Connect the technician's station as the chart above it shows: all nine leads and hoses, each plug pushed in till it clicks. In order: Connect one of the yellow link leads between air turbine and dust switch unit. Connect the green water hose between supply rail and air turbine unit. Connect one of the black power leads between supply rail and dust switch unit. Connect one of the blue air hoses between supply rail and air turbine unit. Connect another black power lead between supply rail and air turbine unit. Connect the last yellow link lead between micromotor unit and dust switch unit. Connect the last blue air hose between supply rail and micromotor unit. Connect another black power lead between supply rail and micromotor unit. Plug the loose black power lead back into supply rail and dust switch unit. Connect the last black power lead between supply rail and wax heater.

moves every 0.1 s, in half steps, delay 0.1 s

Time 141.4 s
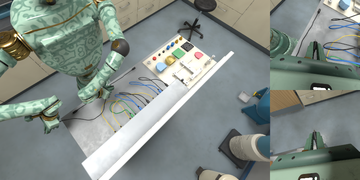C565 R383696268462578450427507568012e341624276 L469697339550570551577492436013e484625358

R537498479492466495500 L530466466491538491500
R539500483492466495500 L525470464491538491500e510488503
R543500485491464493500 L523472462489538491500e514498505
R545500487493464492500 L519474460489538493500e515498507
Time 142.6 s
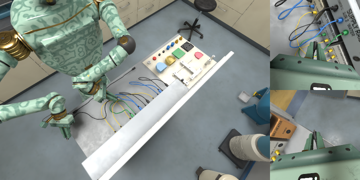C565 R415695261516571432403524502013e344628276 L476683311573566479505465406013e492625362

R567490507497468492500 L492484446488538501500e525534518
R571494509497468492500 L492484446486538501500
R573496509500468494500 L490484445486540501500e526534522
R571500509500468494500 L490484445486540503500e526524522
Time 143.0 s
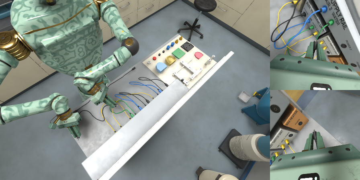C565 R430694262534569437406528479013e349628274 L474679299563563455479457412013e497632366

R571504511499468492500 L490486445488538505500
R571512511499468492500 L490486443488538505500
R573516509499468492500 L490484443488540507500
R573524509502468494500 L490486443488540507500
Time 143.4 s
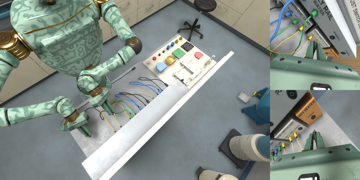C565 R445696264551567446415532459013e355629273 L472676287546560435458450424013e502632369

R573528511502468494500 L490488443489540509500
R571532507502470494500 L492490442491536509500
R566534503502474494500 L496492444491534509500
R554528494502482496500 L504498452492524507500
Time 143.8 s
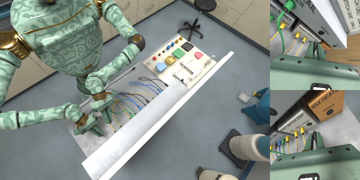C565 R460702265564565458426535442013e364632273 L471674275525556421443443441013e505630371

R541522485502488496500 L513504461496516504500
R527512484 L514504475
R513506489 L511504485
R504502496
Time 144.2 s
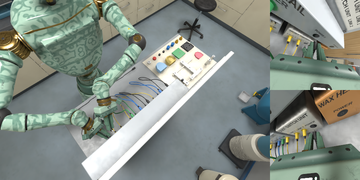C565 R466706262567564462430537438013e368633274 L473674269518555419440441446013e505630371

hold
hold
R500498500
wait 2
R506498498502500500500 L506504494509510507500
R512496493502498498500 L511506485515518513500
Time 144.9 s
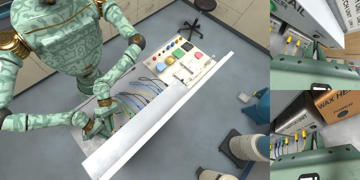C565 R466706261567564462430537439013e369633274 L473675269517556419440441446013e505629371

R515496487 L517502481511514511500
R515498483 L517498483
R517498481 L517498483
R518498479500500500500 L520500478
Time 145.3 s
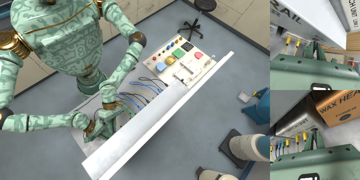C565 R469706259568564464431538438013e371633274 L476675265507562422439440447013e505627371

R517498481
hold
R502498498 L502500498
R496498504 L496500504
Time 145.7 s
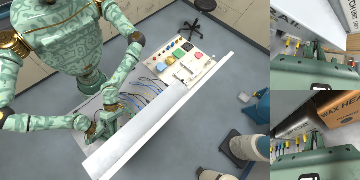C565 R470706258567565464431538438013e372632274 L477675264507562422439440447013e505627370

R494498504 L496500506
R496498504
hold
hold
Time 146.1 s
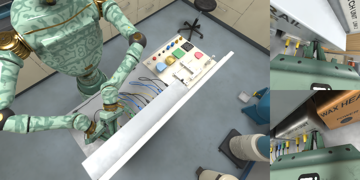C565 R470706258568564463431538438013e371633273 L477675264507561421439440448013e505627371

R498498502 L498498502500500500500
hold
R498498502
hold
R498498502 L498498502
hold
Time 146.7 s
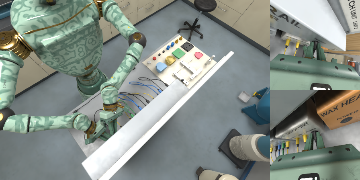C565 R470706258568564463431538438013e371633274 L477675264507561421440440447013e505627371

hold
hold
R498498502500500500512 L498498502500500500513
hold
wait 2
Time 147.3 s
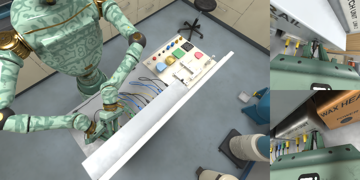C565 R470706258568564463431538438013e371633274 L477675264507561421440440447026e505627370

hold
hold
R498498500 L500498502
R492492505 L499494510
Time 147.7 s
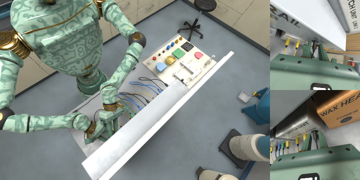C565 R469705258568564463431538438025e371633274 L477675264507561421440440447026e505627371

R481482511 L494486523
R465472519500502500500 L487476539
R454466525500504500500 L486472555502496498500
R448464532498512502500 L493480571504488496500
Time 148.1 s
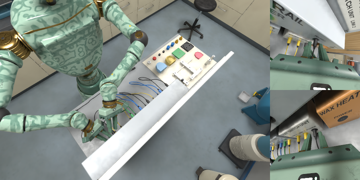C565 R464702261567564463430538439025e364630273 L475672270508562422440440447026e509624374

R446468534498520506500 L500492582506478494500
R446474534499530508500 L511506593510470493500
R448478530499534510500 L519516597512466493500
R448484530501538510500 L523520599513462491500
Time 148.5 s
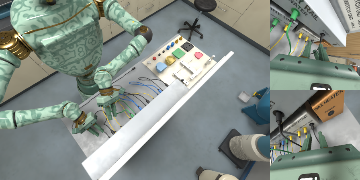C565 R453695268558566452420534451025e360629273 L476671288523565427447445435026e514623379

R450488532501538510500 L525522598515462491500e502486502
R452492534501538510500e534504499 L523524599516462493500e500482500
R454496531501538512500 L523526599516462495500
R456498531501540512500 L525526598516460495500
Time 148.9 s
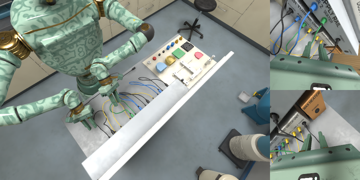C565 R443693274539570440408529474025e365630273 L481676308543570442464455418026e515620380

R456500533503540510500 L525524598516460497500
R456500533503538510500 L523524599516462497500
R456500533503538512500 L523526597518462499500
R458498535505538512500 L523526597518460501500
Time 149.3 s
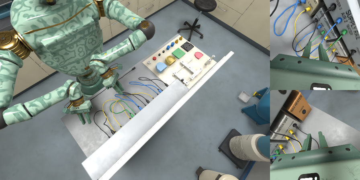C565 R433693282514574434402521504025e373632274 L487682331558574467490466407026e515615380

R461498537505538510500 L521524597518460501500
R461500537505540510500 L519526595516460503500
R463502537507540510500 L519528593516460503500
R465506539507540510500 L519532591516460505500
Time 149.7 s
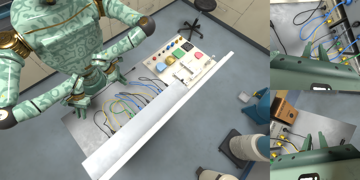C565 R426693289494576436405516527025e384627275 L491687347562577489514475404026e515611380

R467512543507540508500 L514534587516462505500e513506513
R469520544509538507500 L512540583517462507500e515520517
R469528546509538507500 L510544581517462509500e520528523
R471538548511538507500 L508546578515462509500e522532526
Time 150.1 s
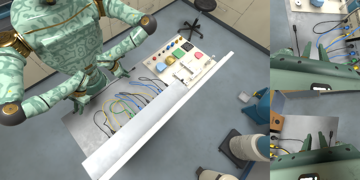C565 R419696297474579444415509552025e393624277 L494695365559580514540487409026e518614384

R475542548510538505500 L505548574513462509500
R479542544508532505500 L505546566511466509500
R485534535506526504500 L502538552509474507500
R490522523506516502500 L500524532506484504500
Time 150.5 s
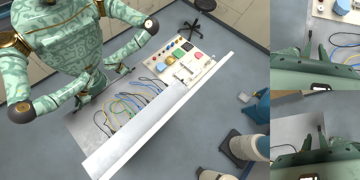C565 R415705307458580457430502572025e397630280 L496705379547581535562497422026e523621390

R495510510504508500500 L499510514502492502500
hold
hold
hold
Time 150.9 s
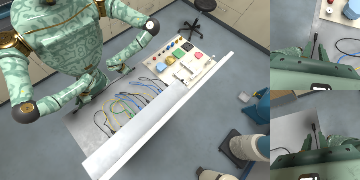C565 R414707309456581462435500576025e397631280 L496707382544581539566500425026e523622391

hold
R485508485491500509500 L515506513508500493500
R470516470483500517500e513506507 L530516526515498485500
R467522466481498519500e513514509 L534522532517498483500
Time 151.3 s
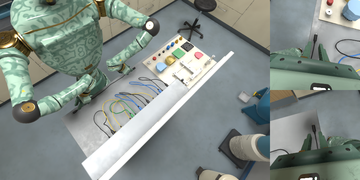C565 R411709306451576457435501576025e398631281 L499709385548577543567500425026e522623390

R472522472485498515500e509518507 L530524528513498485500e496530498
R481522483491500509500 L520522521507500489500e503538512
R489518493 L511520511e505534516
R498510496 L504512504
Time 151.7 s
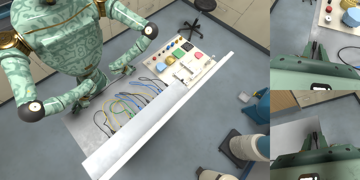C565 R406713302446569452434501575025e399635282 L504713389553570548567500426026e522629391

L500506502
L500500500500500500500
R498500502
hold
R500500500500500500476 L498500500500500500475
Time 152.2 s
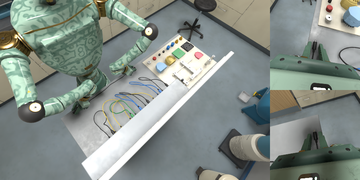C565 R406714301446569452434501575025e399635282 L504714389553570548567500426026e523630392

hold
hold
hold
hold
